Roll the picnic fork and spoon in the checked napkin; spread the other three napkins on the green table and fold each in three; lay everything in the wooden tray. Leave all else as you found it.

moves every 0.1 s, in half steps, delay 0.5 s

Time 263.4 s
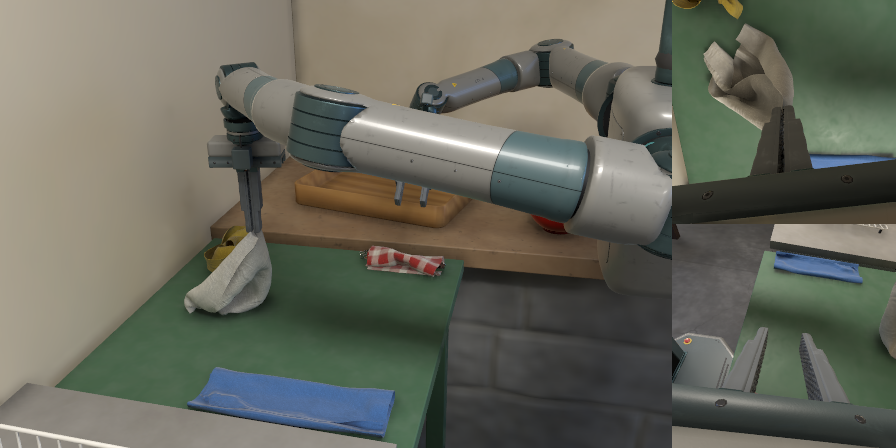C523 R535627574476555420404500528040e629576660 L460620541500600501599500488003e499554464

R497490480486500505500 L544402458504500498500e513442452
R498490479486500505500 L547402458504500498500
R497492480486500505500 L548404456504500498500
R497492480486502505500 L547404458506500499500
R497490480485502504500 L545406457
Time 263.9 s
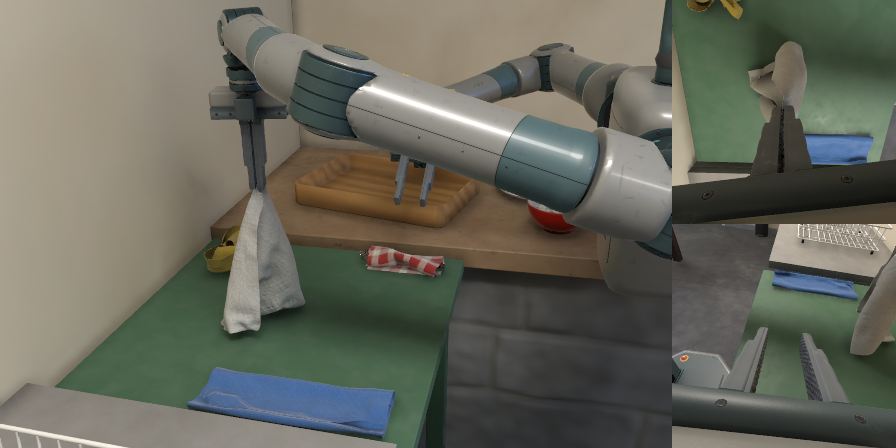C523 R534626572475547415404500528040e629578660 L464600537500600501599500489003e501544460

R497490480485500504500 L547404458504500498500
R497490480486500505500 L547406458504500498500
R497492480486500505500 L550410457505500496500
R498490479486500505500 L553420457506500499500
R500492477486500505500 L557432458506500499500
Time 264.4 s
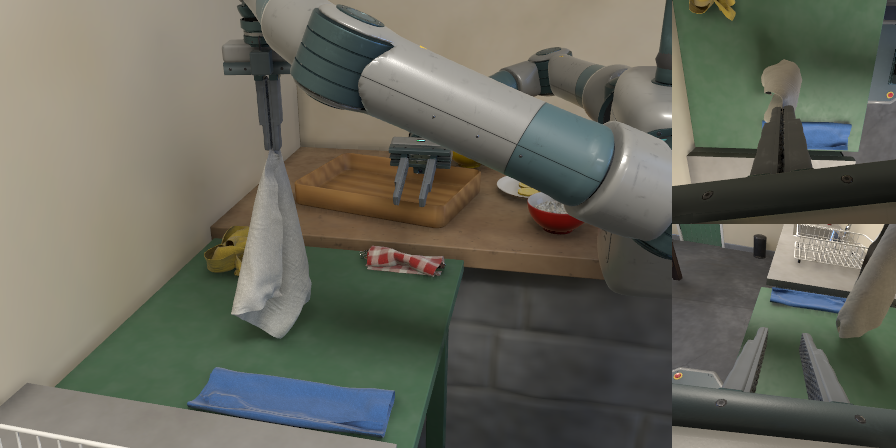C523 R534624568473536411404500529040e629581659 L475578528500600505599501489003e505530446

R498490476488500503500 L561448456506500499500
R498492476488500503500 L565460457505500496500e515478446
R496492475488500503500 L568472456505500496500
R498492473489500504500 L570476457507500498500
R498492473489500504500 L571478459
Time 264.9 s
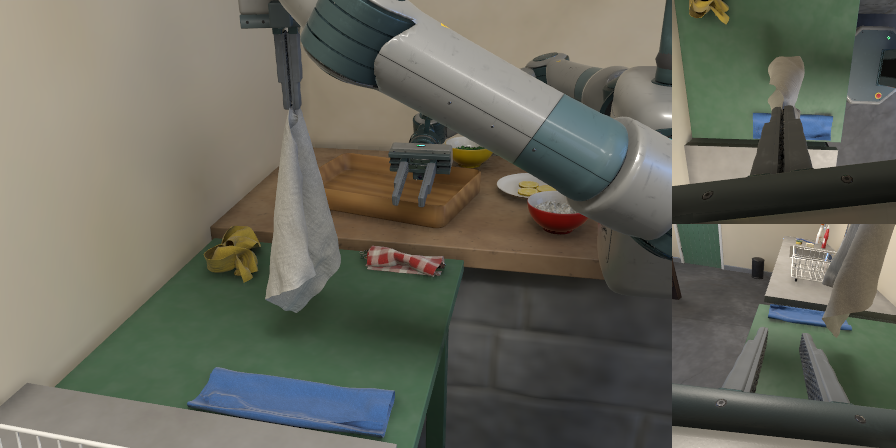C523 R533623565473526407404500528040e628584659 L485560519501600509599501489003e509521436

R498492473489500504500 L571478459506500499500
R498492473488500503500 L573478457506500499500
R499492474488500503500 L570478457507500498500
R498492476490500503500e482512497 L567478461
R499494482493500502500e488508499 L547484471504500498500
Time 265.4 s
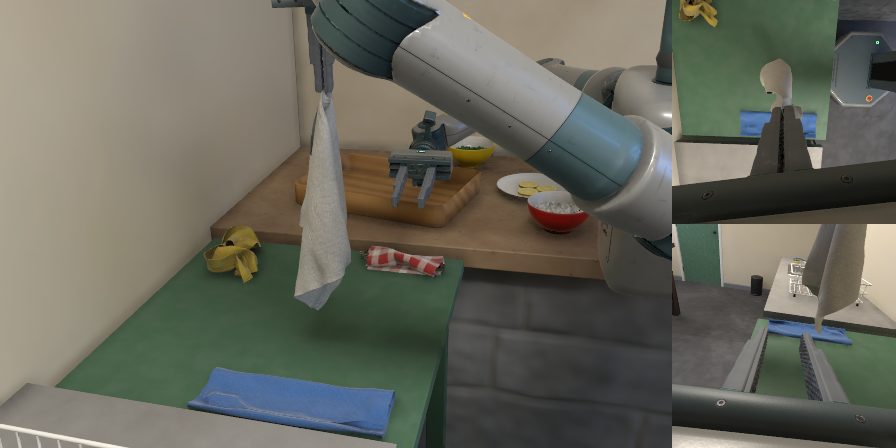C523 R532621560472518406404500528040e625587659 L499554511501599513599500489003e512517424

Re488502499 L528492483
L509496492
hold
hold
L502498497
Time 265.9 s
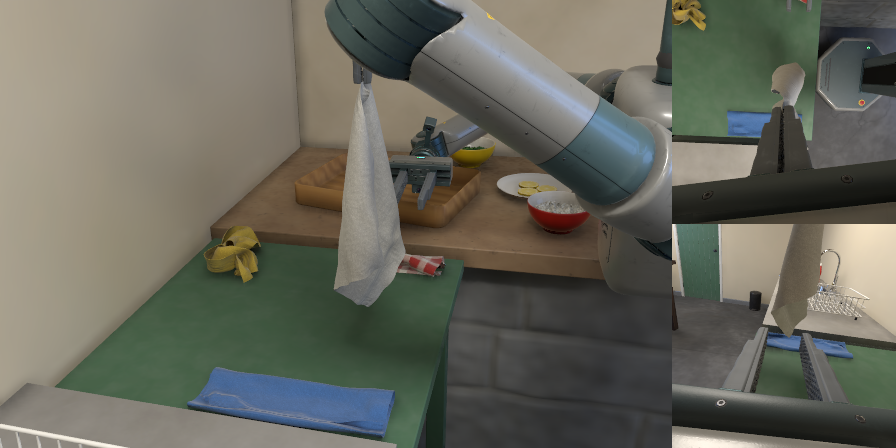C523 R531620555472510405404500528040e623591658 L512550503502599517599500489003e516516413

hold
hold
hold
hold
hold
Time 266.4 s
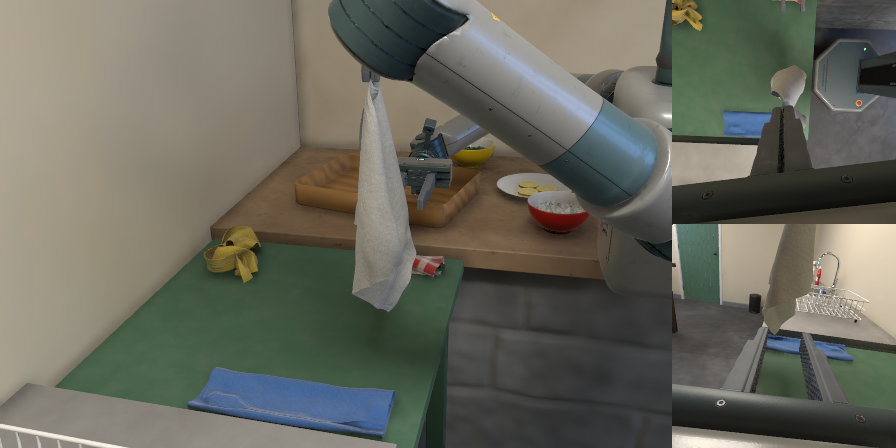C523 R531620555472509404404500528040e622591658 L513549503502598517599500489003e516516413

hold
hold
hold
hold
hold
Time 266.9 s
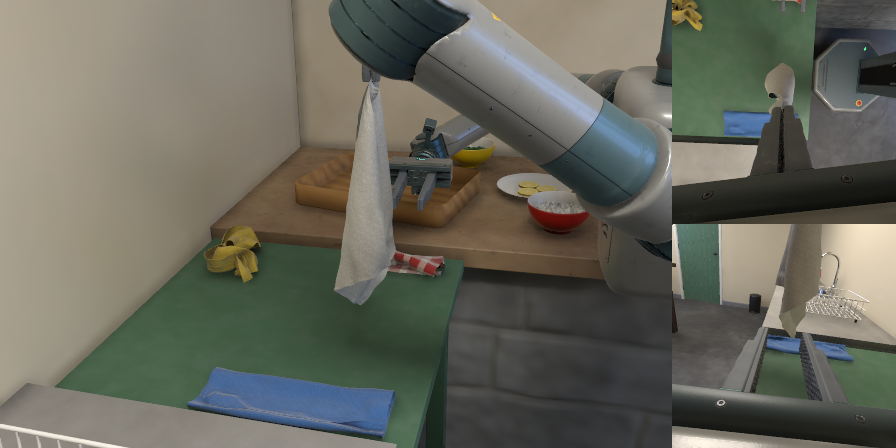C523 R531620555472509404404500528040e622591658 L513549503502598517599500489003e516516413

hold
hold
hold
hold
hold
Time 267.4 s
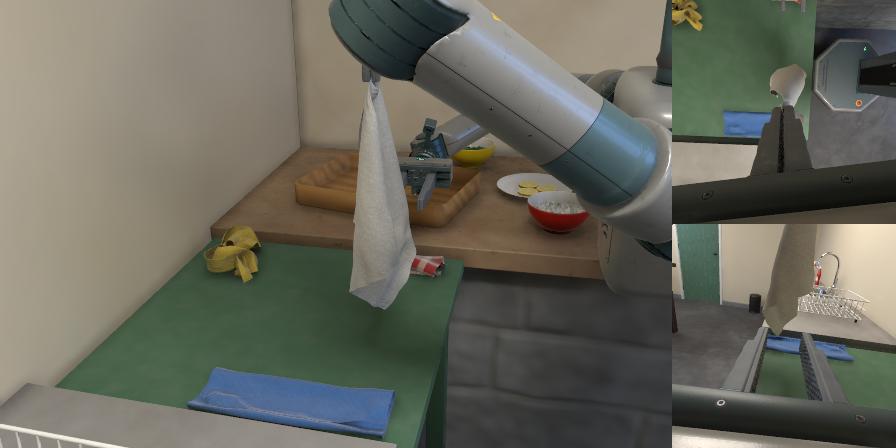C523 R531620555472509404404500528040e622591658 L513549503502598517599500489003e516516413

hold
hold
hold
hold
hold
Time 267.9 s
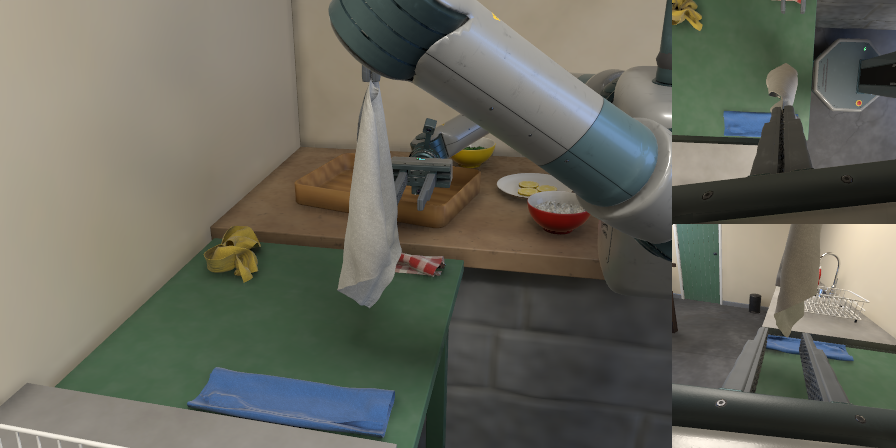C523 R531620555472509404404500528040e622591658 L513549503502598517599500489003e516516413

hold
hold
hold
hold
hold
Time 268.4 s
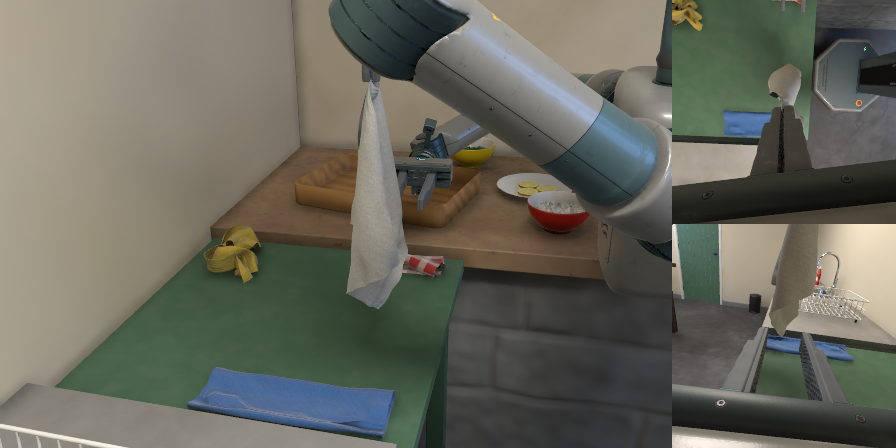C523 R531620555472509404404500528040e622591658 L513549503502598517599500489003e516516413

hold
hold
hold
hold
hold
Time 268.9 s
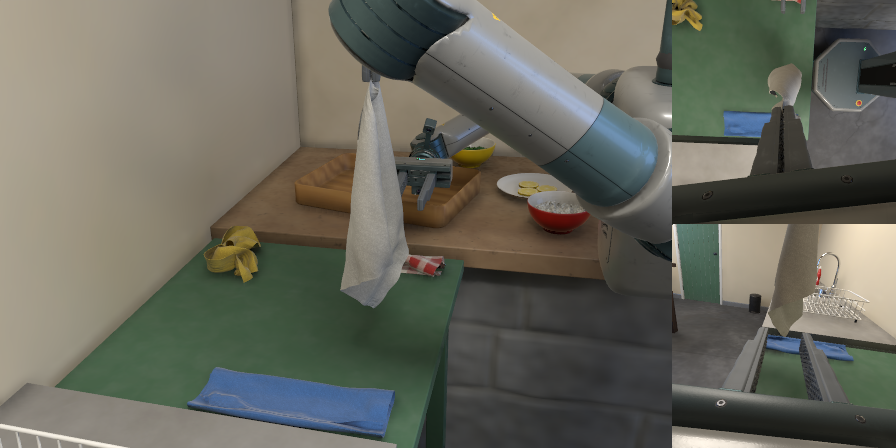C523 R531620555472509404404500528040e622591658 L513549503502598517599500489003e516516413

hold
hold
hold
hold
hold
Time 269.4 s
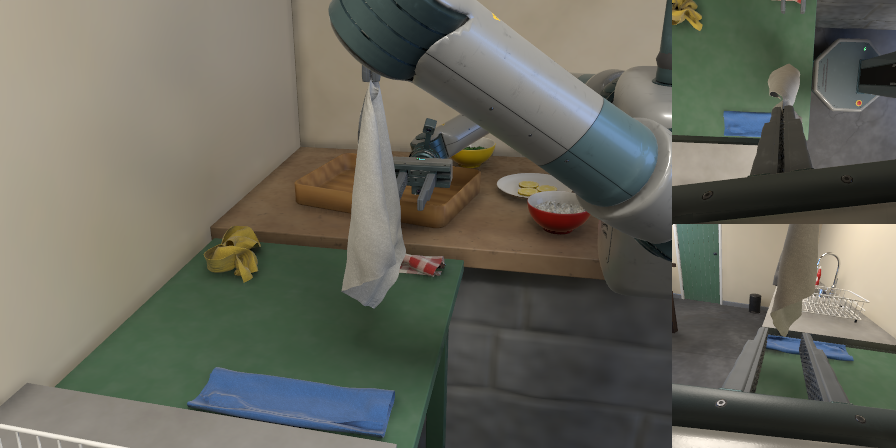C523 R531620555472509404404500528040e622591658 L513549503502598517599500489003e516516413

hold
hold
hold
hold
hold
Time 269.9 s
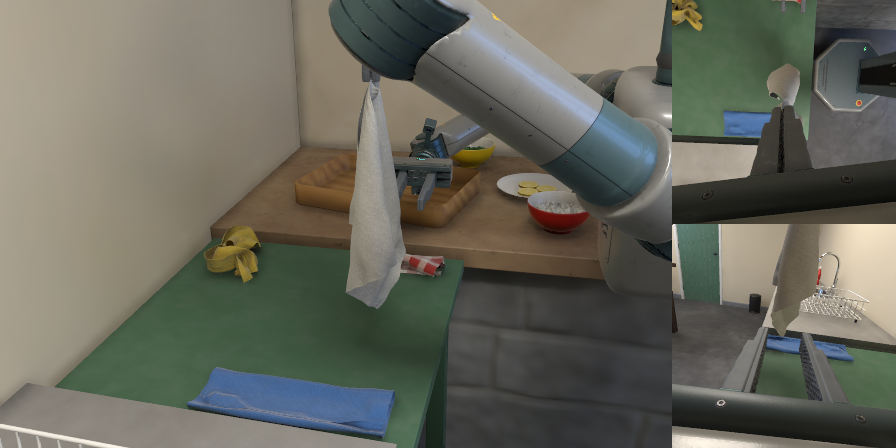C523 R531620555472509404404500528040e622591658 L513549503502598517599500489003e516516413

hold
hold
hold
hold
hold
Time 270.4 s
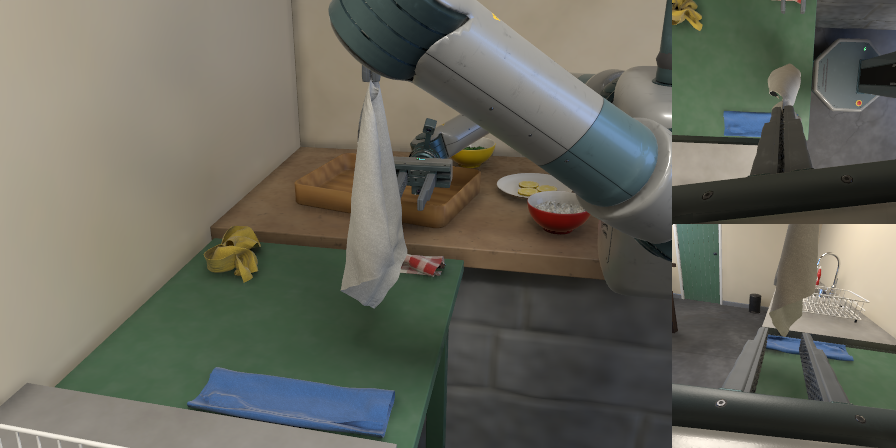C523 R531620555472509404404500528040e622591658 L513549503502598517599500489003e516516413

hold
hold
hold
hold
hold
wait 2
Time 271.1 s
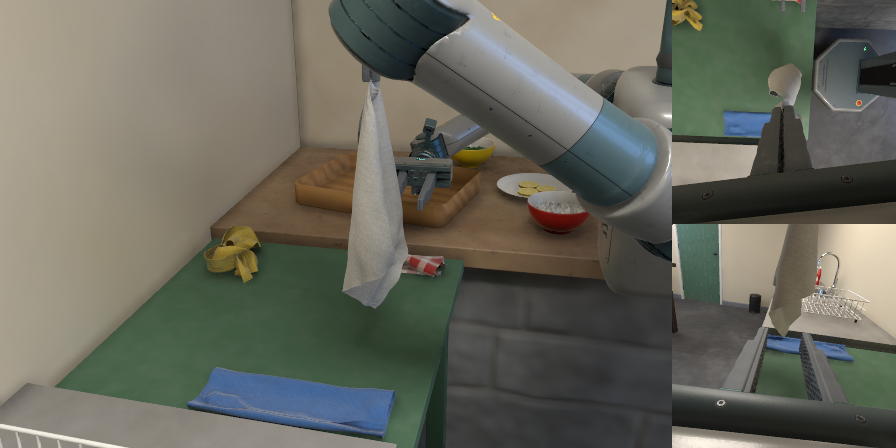C523 R531620555472509404404500528040e622591658 L513549503502598517599500489003e516516413

hold
hold
hold
hold
hold
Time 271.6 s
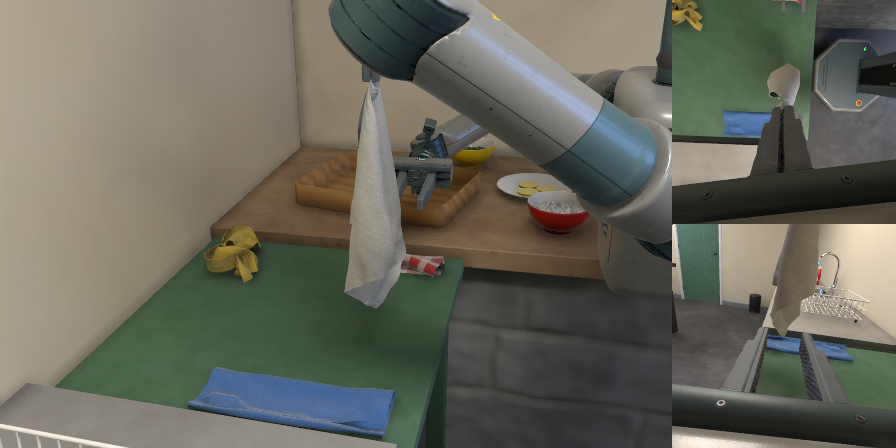C523 R531620555472509404404500528040e622591658 L513549503502598517599500489003e516516413

hold
hold
hold
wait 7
R500496490 L498498499500490500490
R499494482 L496498499500480500500
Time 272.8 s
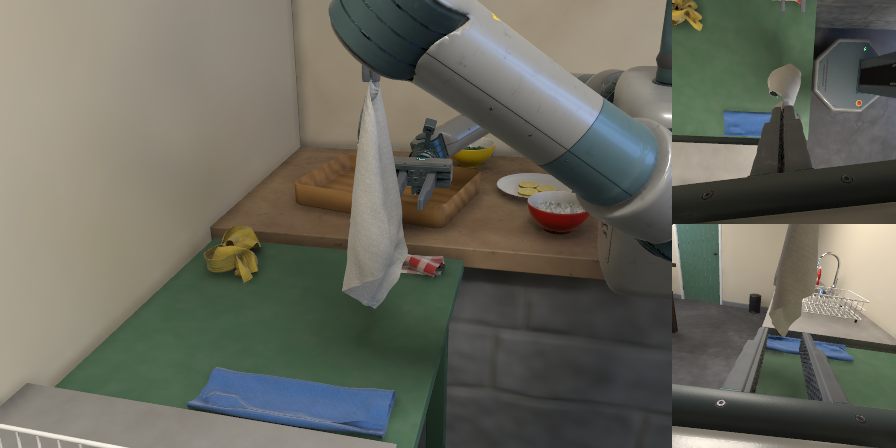C523 R531620555472509404404500528040e622591658 L513549503502598517599500489003e516516413

R498492476499500502500 L492498501500470500500
R496490475 L490498500500468500500e511486498
R496490475 L490500500500468500500
R498490476 L490500500502468501500
R498492476497500500500 L492498501502468501500
R496492475 L492498501502468501500
R498492473 L492498501500468500500
R498492473 L490498500500468500500
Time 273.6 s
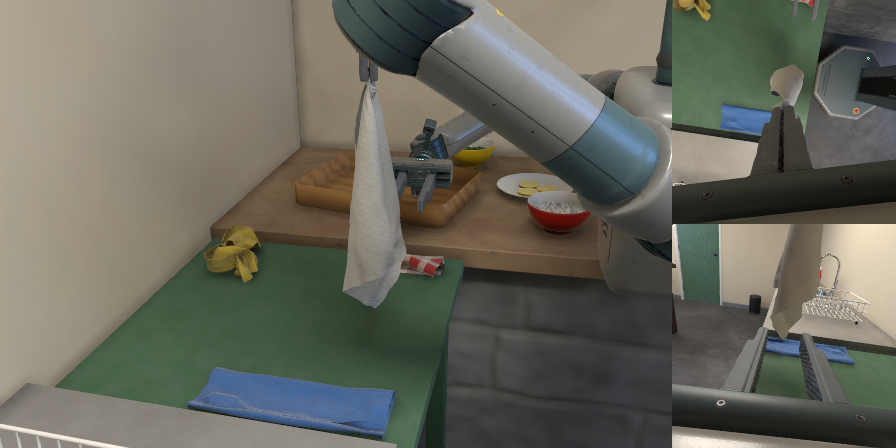C523 R531619552472508404404500528040e621591658 L512549503500599517600500503002e517514413

R498492476 L490498500500468500500
R498492476 L490498500500468500500
R498490476499500502500 L490498500500468500500
R496490475 L490498500500468500500
R496492475497500500500 L492498501500468500500
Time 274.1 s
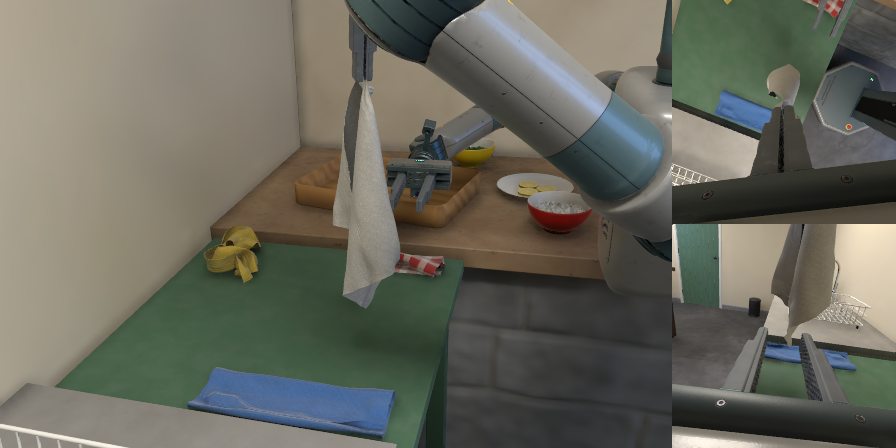C523 R530618547472507404404500528040e618592657 L510549504496598517597500526002e520511413

R496492475 L493498500500468500500e511484508
R498492476 L493498500500468500500
R499490474 L493498500500468503500
R498490476 L490498500500468503500
R496490475499500502500 L490498500502468501500
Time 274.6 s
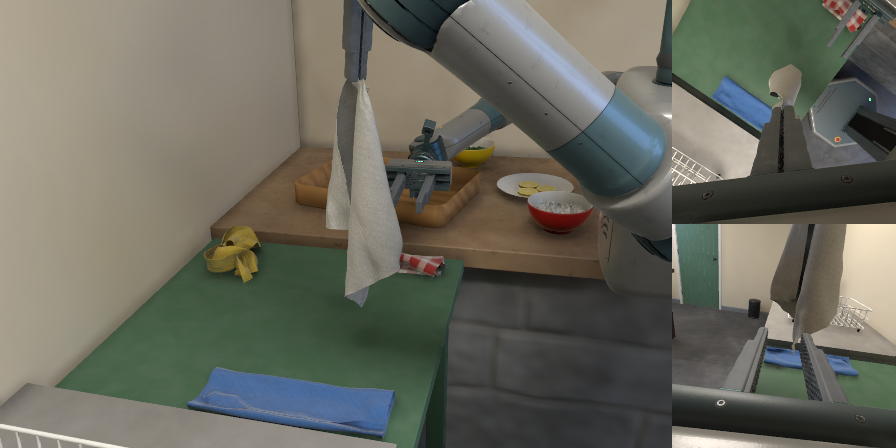C523 R529616542472506404404500528040e614594656 L507549505492599515587499550002e522508414

R496492475 L490500500500468500500
R496492475 L491500498500468500500
R496492475 L493498500500468500500
R498492476 L493498500500468500500
R499492474497500500500e479502494 L493498500500468500500
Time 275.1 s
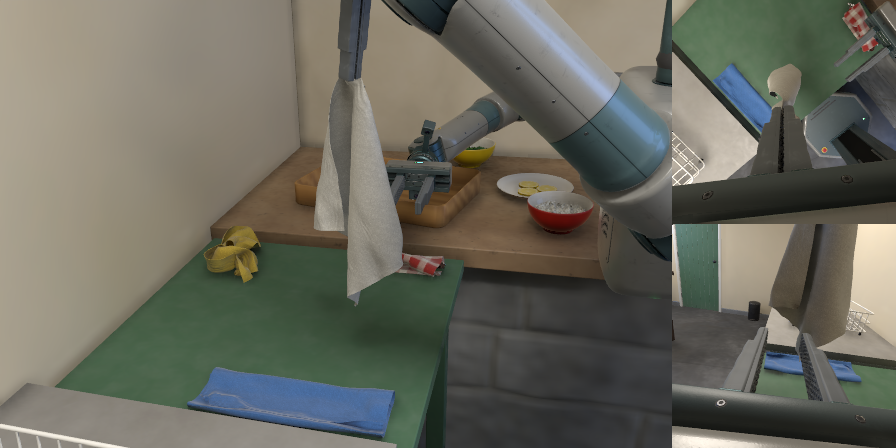C523 R528615537472505404404500528040e610594655 L505549506488598513573500568002e524505416

R498492476e479502494 L491498498500470500500
R499494482 L494498498500478500500
hold
hold
hold
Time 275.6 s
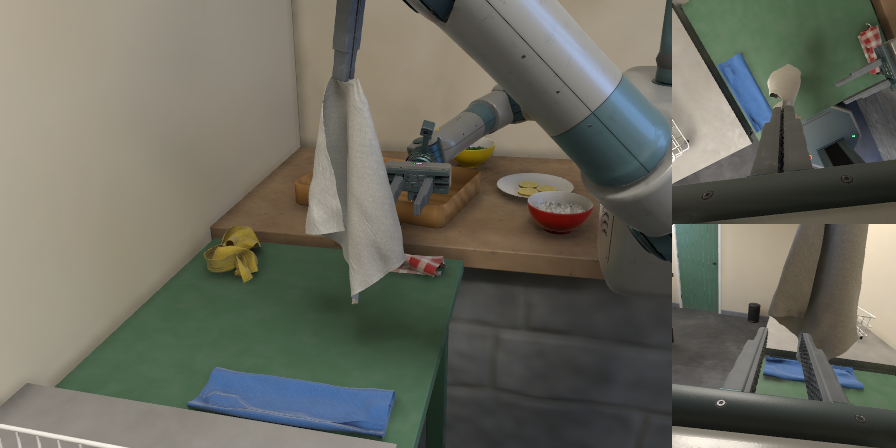C523 R527613533472504404404500528040e607595655 L503549506486598510557500582002e526503417

hold
hold
hold
hold
hold
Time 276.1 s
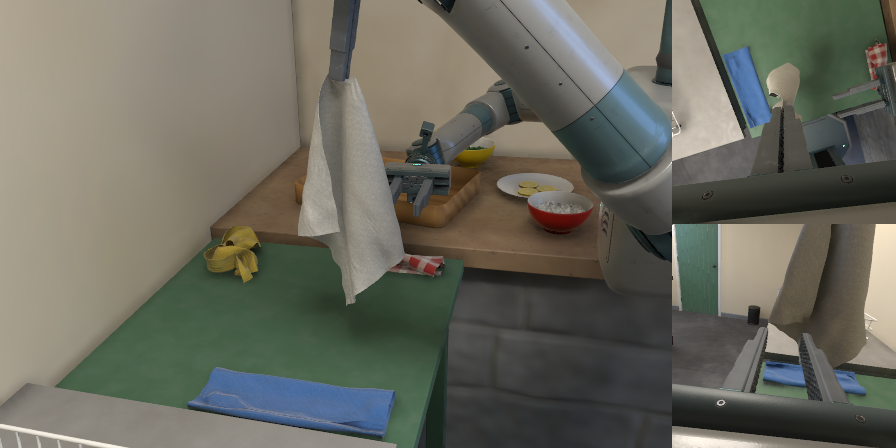C523 R527613530472503404404500528040e605595654 L501549506485599508545500589002e527501419

hold
hold
hold
hold
hold
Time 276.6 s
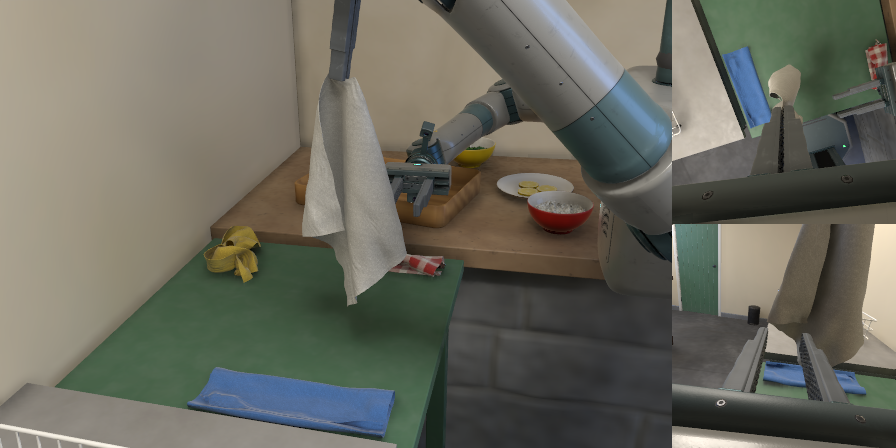C523 R527613530472503404404500528040e605595654 L501549506485599508545500589002e527501419

hold
hold
hold
hold
hold
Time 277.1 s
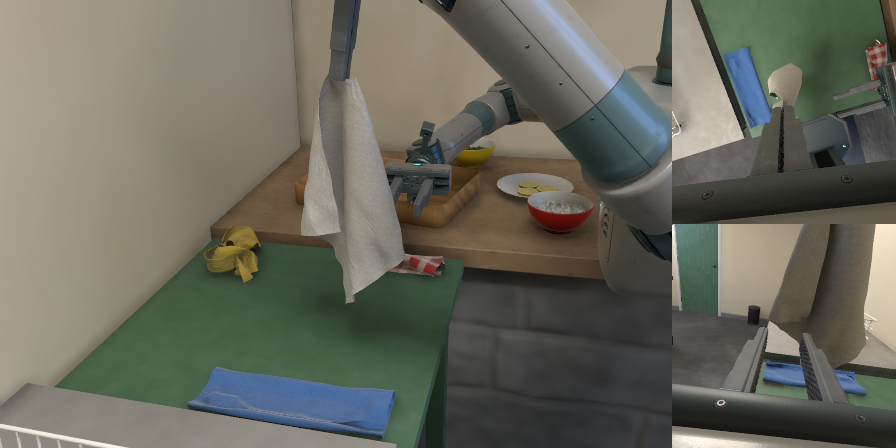C523 R527613530472503404404500528040e605595654 L501549506485599508545500589002e527501419

hold
hold
hold
hold
hold
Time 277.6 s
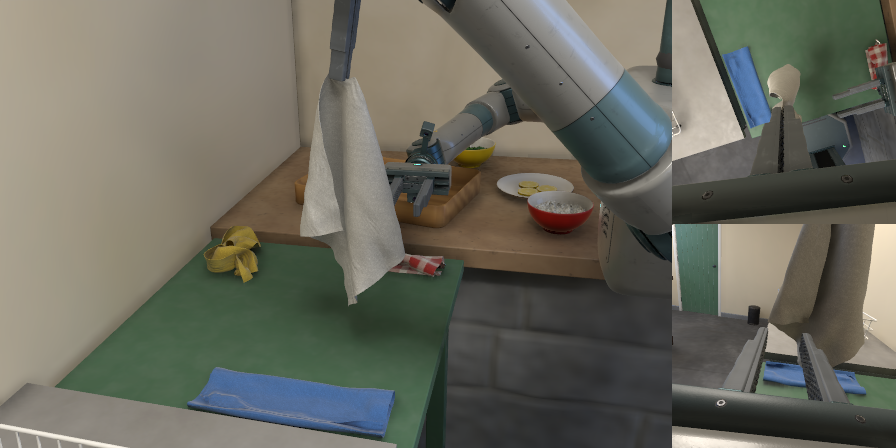C523 R527613530472503404404500528040e605595654 L501549506485599508545500589002e527501419

hold
hold
hold
hold
hold
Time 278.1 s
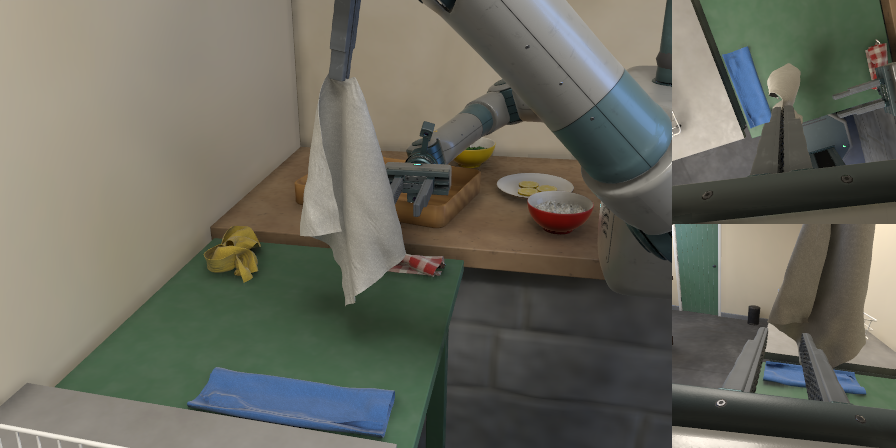C523 R527613530472503404404500528040e605595654 L501549506485599508545500589002e527501419

hold
hold
hold
hold
hold
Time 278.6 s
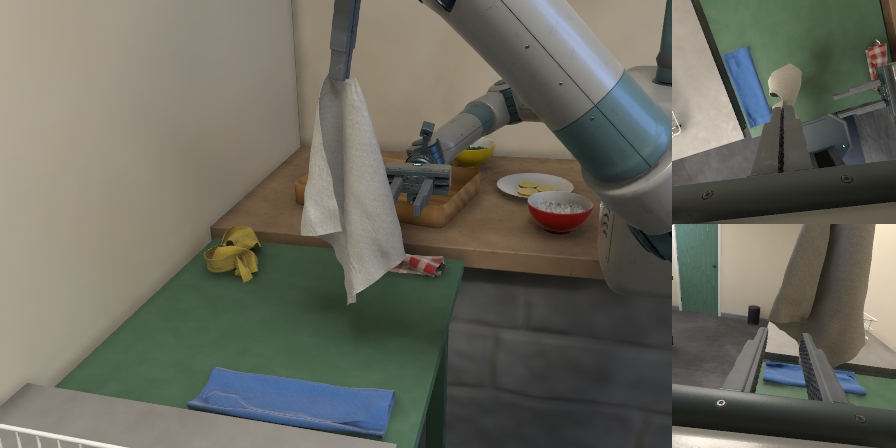C523 R527613530472503404404500528040e605595654 L501549506485599508545500589002e527501419

hold
hold
hold
hold
L504498498500506500500
L504498501500514500500
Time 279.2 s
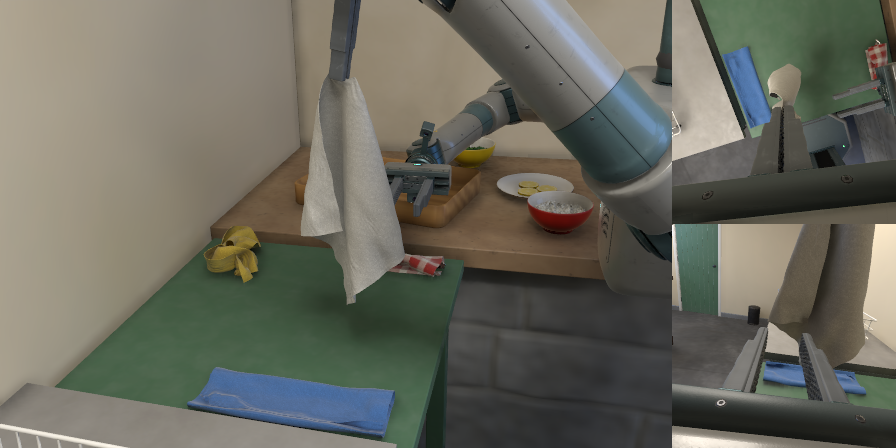C523 R527613530472503404404500528040e605595654 L501549506485599508545500589002e527501419

L504498501500520500500
L504498501500522500500
L506500499502522501500
L507500500502522501500e494508498
L507500500500524500500
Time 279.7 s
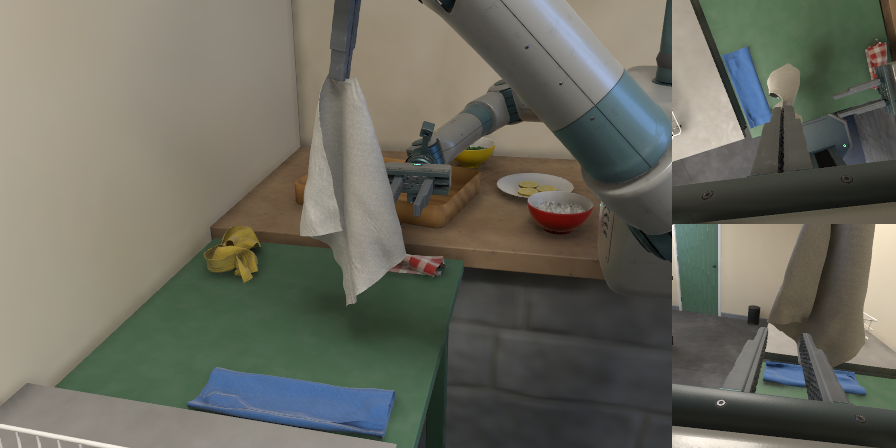C523 R527613530472503404404500528040e605595654 L501549506485599508546500589002e527501419

L506498502500524500500
L506498502500524500500
L506498502500522500500
L507498500500522500500
L507498500501522498500
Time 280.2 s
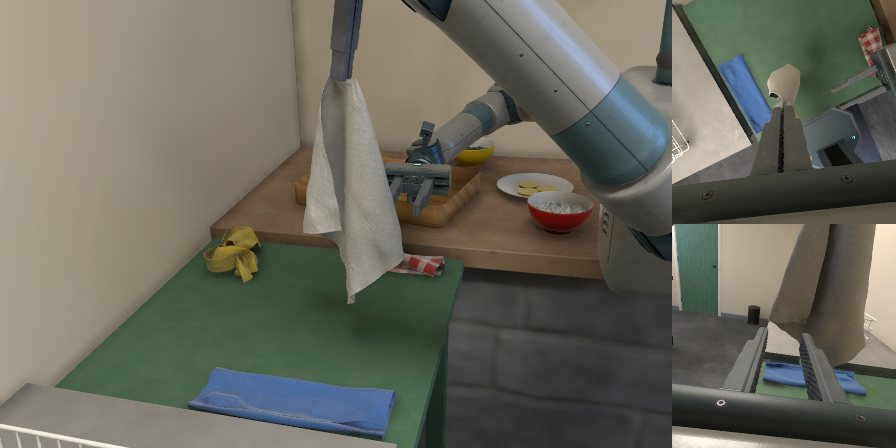C523 R527613530472503404404500528040e605596654 L502550507486598511561500579002e525503418

L507498500501522498500
L504498501500522500500
L504498501500524500500
L506498502500524500500
L507498500500524500500
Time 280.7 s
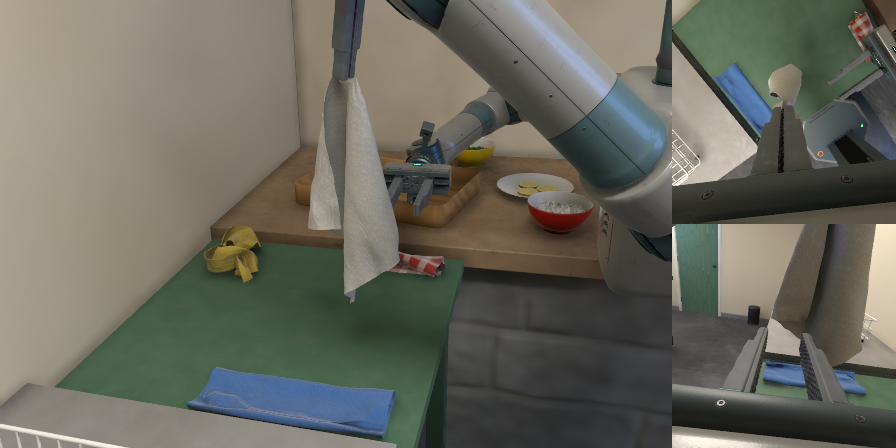C523 R527613530472503404404500528040e605596654 L503549508488598513573500568002e523505418

L507500500500522500500
L507500500500522500500
L507498500500522500500
L506498502500522500500
L504498501500522500500
